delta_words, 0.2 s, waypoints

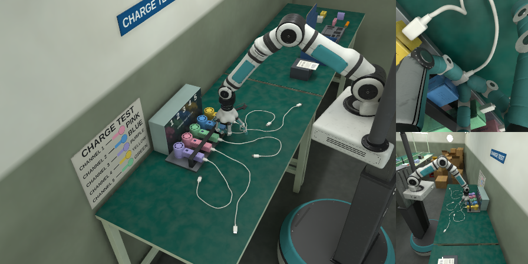R 62 1180 1363, -2 100 1, -47 0 -88, 10, tips 0 -13 133, 89 -29 145, 10 10 133, -5 11 132, -100 -32 140. Base. Camera 1218, -5 65 76, 100 7 0

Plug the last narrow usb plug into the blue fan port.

R left 8 up 2 away 4 tipleft 1 close 10t500513490i500500500m492490491r504490492l500500500 B500500500
